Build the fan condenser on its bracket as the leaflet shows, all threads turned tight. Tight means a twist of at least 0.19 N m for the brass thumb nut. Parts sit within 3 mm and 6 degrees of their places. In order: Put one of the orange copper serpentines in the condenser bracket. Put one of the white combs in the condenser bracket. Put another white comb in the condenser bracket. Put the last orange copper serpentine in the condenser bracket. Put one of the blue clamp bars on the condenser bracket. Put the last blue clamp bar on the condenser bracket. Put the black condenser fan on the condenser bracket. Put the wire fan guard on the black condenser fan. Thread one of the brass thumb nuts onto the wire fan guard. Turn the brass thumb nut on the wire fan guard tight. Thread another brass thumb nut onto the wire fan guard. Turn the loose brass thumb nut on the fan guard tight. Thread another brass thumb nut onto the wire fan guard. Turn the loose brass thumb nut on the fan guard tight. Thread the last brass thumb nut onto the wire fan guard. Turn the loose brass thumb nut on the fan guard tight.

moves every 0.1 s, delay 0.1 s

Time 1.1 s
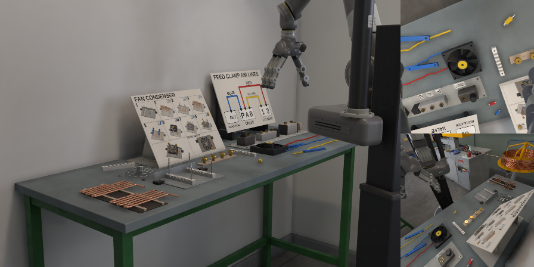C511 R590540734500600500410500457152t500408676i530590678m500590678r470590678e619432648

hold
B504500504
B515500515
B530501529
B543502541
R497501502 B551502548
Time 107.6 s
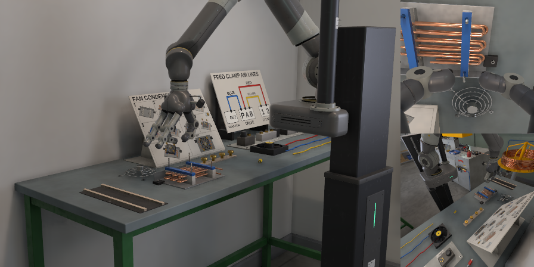C511 R485583646500600500434500425026t500474657i530625657m500524660r470622660e552443661

Rt500449520i500477516m500551519r500477514
Rt500446512i500473516m500557510r500478514
Ri500479511m500540501r500479511
Rt500479498i500487506r500488506
Rt500488497m500507499
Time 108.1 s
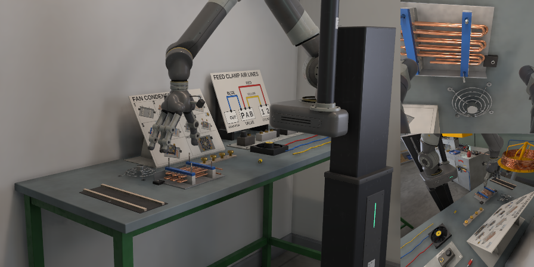C511 R485583646500600500434500425141t500419679i530596676m500584680r470598675e552443661

hold
R502500502t500501499i500495501m500496500r500495500
R508501511t500508500i500491501m500491500r500491500
R517502522t500502501i500498501m500499500r500499500
R526503535t500500499i500499499m500500499r500499499
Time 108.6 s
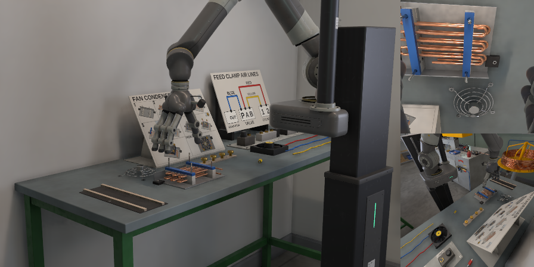C511 R486583647500600500434500425149t500412677i530587679m500585679r470586679e553443662

R534505544t500502499i500497499m500497499r500496499
R538505548t500503499i500496500m500496500r500495500
R539506550t500503499i500496500m500496500r500495500
R539506551t500502500i500501500m500501500r500499500
R539506551501500499500t500502501i500498500m500498500r500498500
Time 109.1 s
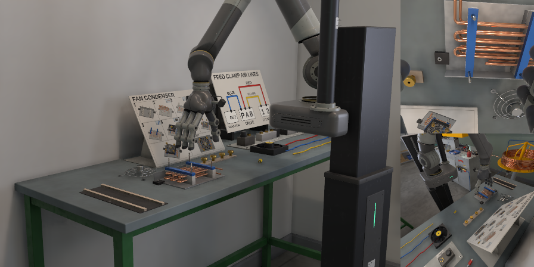C511 R502586668499600499434499425143t500416676i530583678m500582678r470582678e564437671

R539506551t500501500i500498500m500498500
R540506551t500502500i500499500m500499500r500498500
R540506552t500506501i500497501m500497501r500496501
R539506551t500501500i500499500m500499500r500499500
R539506551t500504501i500497501m500497501r500498501e512501517
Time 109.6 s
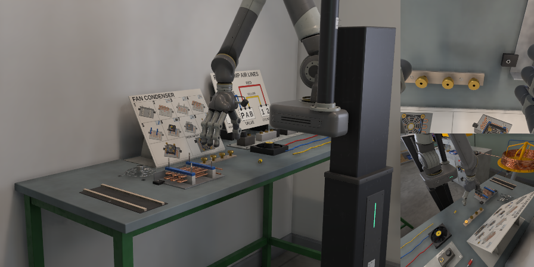C511 R527590700499600500434499425138t500419677i530580679m500580678r470578678e574435681

R539506551t500499500i500501500m500501500r500501500
R539505550t500498499i500501499m500501499r500502499
R539505551r500502499
R539506551
R539506551r500501500
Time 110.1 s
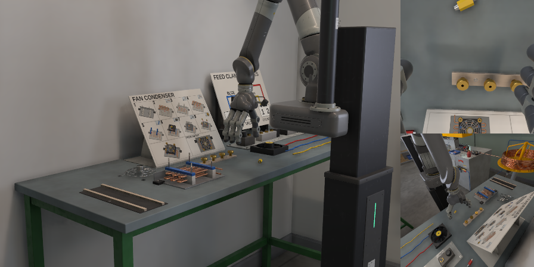C511 R549593728499600499434499425137t500419676i530579678m500579678r470579678e582437694

R539506551
R539506551
R537505547
R533505542
R523508530
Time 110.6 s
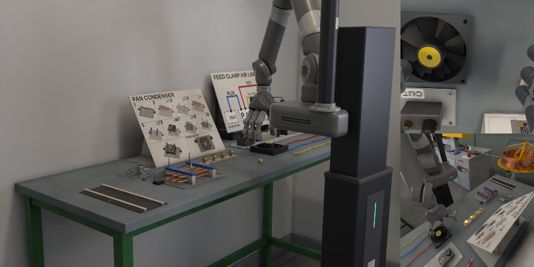C511 R571596756500600499434499425138t500418676i530580678m500579678r470580678e592442709

R513511517
R505507508
hold
hold
hold
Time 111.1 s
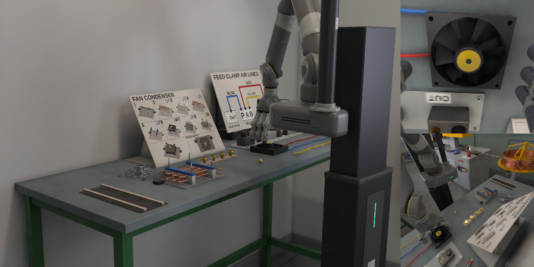C511 R578600765500600500434500425138t500418676i530580678m500579678r470580678e596447716

R500510498
R501519497
R500521498
R500518500
R500514500
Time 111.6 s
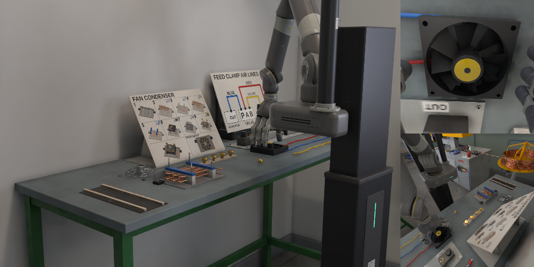C511 R578605764500600500434500425138t500418676i530580678m500580678r470580678e594450720

R500510500
hold
R500501500
hold
hold
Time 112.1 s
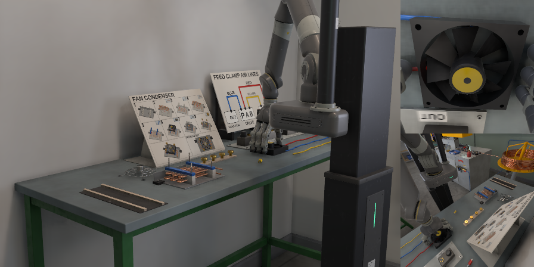C511 R578611764500600500434500425138t500418676i530580678m500580678r470580678e593453724

Rt500504500i500495500m500495500r500496500
Rt500512500i500488500m500487500r500488500
Ri500488500r500488500
Rt500509500i500490500m500495500r500489500
Rt500505500m500499500r500495500
Rt500497501i500498501m500497501r500498501
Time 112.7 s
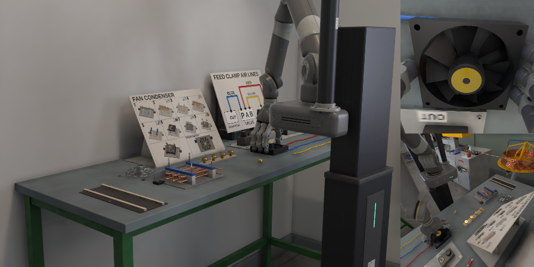C511 R578611764500600500434500425118t500428676i530568678m500569678r470568678e593453724

Rt500507502i500494501m500492501r500494501
Rt500517503i500490501m500488501r500490501
R500500500t500521502i500490501m500489501r500490501
Rt500524500i500486500m500485500r500487500
Rt500523500r500486500
hold
Rt500522501r500488500
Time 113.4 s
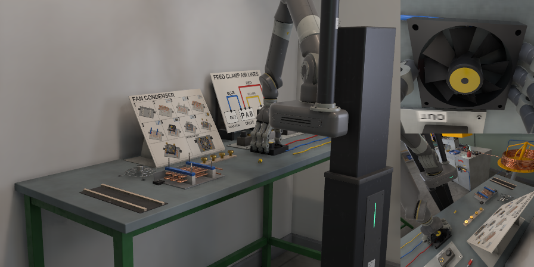C511 R578611764500600500434500425114t500428676i530565678m500565678r470565678e593453723

Rt500520501i500489500m500488500r500489500
Rt500518501i500491500m500489500r500491500
Rt500516501m500491500r500492500
Rt500515502i500493501m500492501r500493501
Rt500513502i500494501m500493501r500494501
R500498500t500511502r500495501
R500492500i500494500m500493500
R498486498500501500500t500513501r500494500e498490489
R491481488500505500500t500515501i500493500m500492500r500493500
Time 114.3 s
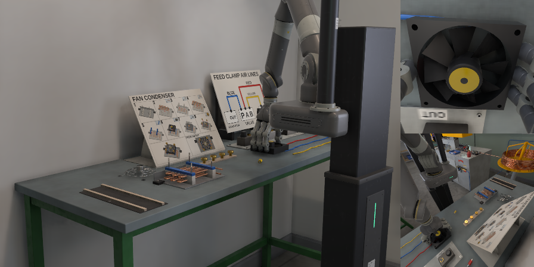C511 R578609764500600500434500425115t500426676i530565678m500565678r470565678e593452723

R482480476500510500500
R472481464500515500500t500513502
R465483455500518500500t500512502r500494501
R462484451499520500500
R462484451499520500500t500511502i500494501m500493501
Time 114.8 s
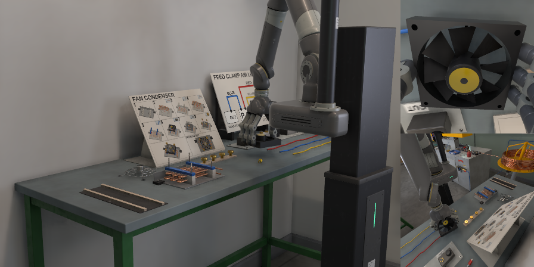C511 R566600749500600501419500442115t500427676i530565678m500565678r470565678e585443708

R463485451499520500500t500511501r500495500
R462487451499520500500t500513501
R462489452499520500500t500514501r500494500
R463491453500519500500t500515501i500493500m500492500
R463492452499519500500r500493500
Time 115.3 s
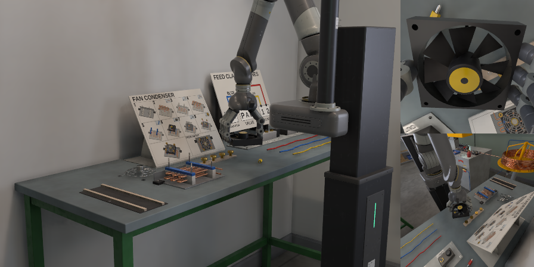C511 R545592722500600500402500478115t500427676i530565678m500565678r470566678e576436687

R462492450499520501500t500514501
R461494450500521501500t500513502
R461495450499521500500t500512502r500494501e485502472
R461496450499521500500t500511502i500494501m500493501
R461497450499521501500r500495501
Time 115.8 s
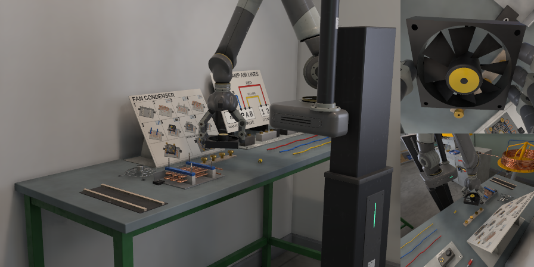C511 R521589692501600500402501521115t500426676i530565678m500565678r470565678e569435671

R461497450500520501500t500511501
R462497450500520501500t500513501r500494500
R464498453499519501500t500515501i500493500m500492500r500493500
R468499459499517501500t500516501m500491500
R475499469499513501500i500492500
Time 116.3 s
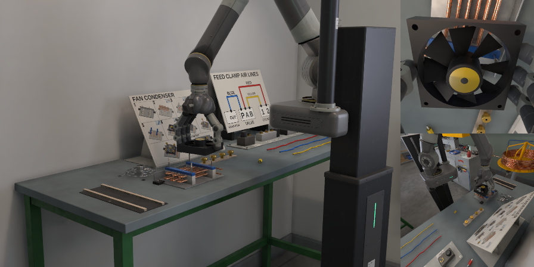C511 R500588665501600501418500557115t500427676i530565678m500565678r470565678e559439656

R482499477499509501500t500513502
R491499488499505500500
R498499497t500511502i500494501m500493501r500494501
R500499501500500501500
Rr500495501
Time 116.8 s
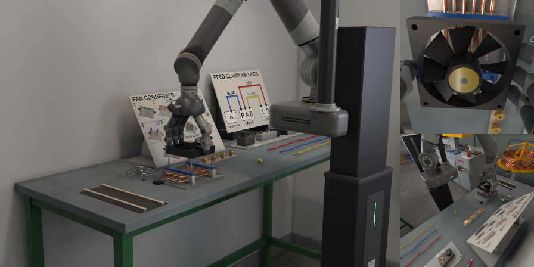C511 R493588657500600500425500567115t500426676i530565678m500565678r470565678e555442651

Rt500513501
R500500500t500516501i500493500m500491500r500493500
R500504501i500492500r500492500
R500508501499499499500
R499507501t500514502
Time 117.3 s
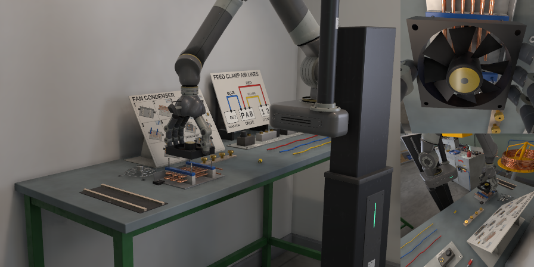C511 R493589657500600500425500566114t500427676i530565678m500565678r470565678e555442651

R499505501t500513502i500493501m500492501r500493501
R501504500r500494501
R501504500t500512501i500494500m500493500
R500504500t500513501
R500505500t500514501m500492500
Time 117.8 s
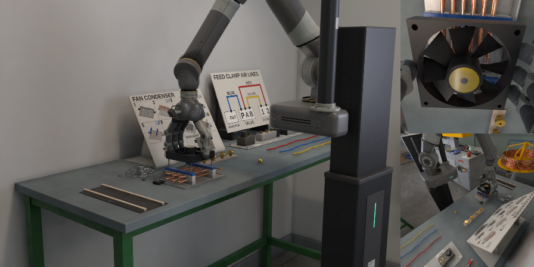C511 R493592657501600499425501566115t500427676i530565678m500565678r470565678e552444651

R500510500
R500514500t500512502
R500512500
R501508500m500493501
R501506500t500511501r500495500
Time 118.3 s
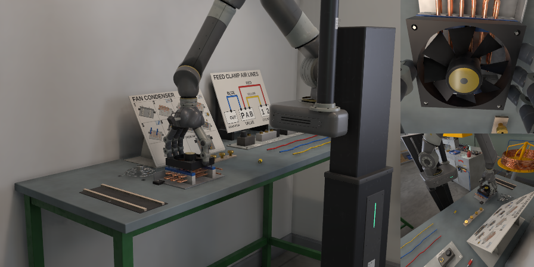C511 R493598657501600499425501566115t500426676i530565678m500565678r470565678e547447651

R500505500t500512501
R500503500t500513501
hold
hold
Rt500511502i500494501
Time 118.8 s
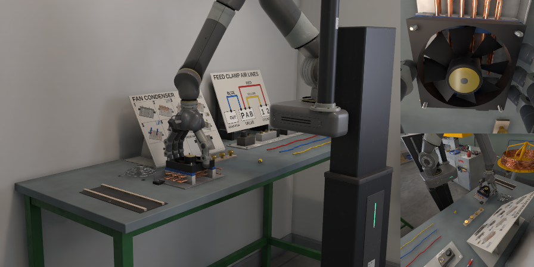C511 R493600657501600500425501566115t500427676i530565678m500565678r470566678e546448651

Rt500509501i500495500m500494500r500495500
Rt500503500i500498500m500498500r500498500
Rt500499500i500501500m500501500r500501500
Rt500498500i500502500m500502500r500502500
R500500500t500497500i500504500m500504500r500504500
Rt500497500i500504500m500505500r500505500
Rt500492500i500511500m500511500r500511500
Rt500496500
hold
Rt500501500r500502500
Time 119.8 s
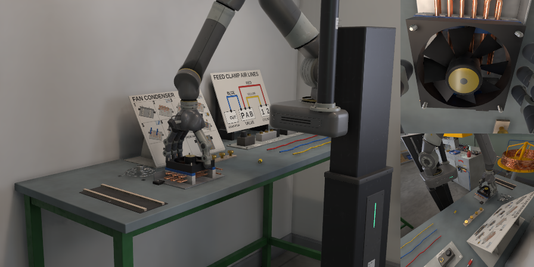C511 R493600657501600499425501566134t500418676i530576678m500576678r470576678e546448651

hold
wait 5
R500499500
R500491500
R500482500
R501473500
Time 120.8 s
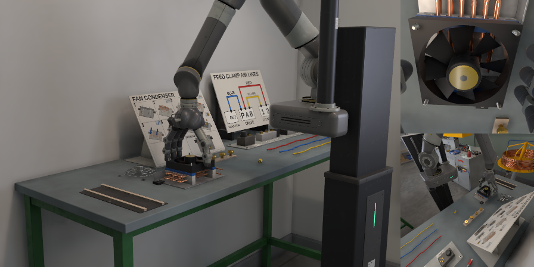C511 R493598657501600499425501566135t500419676i530578678m500578678r470578678e547447651

R501467500
R500470500501500500500
R500478501
R499489500
R499497500
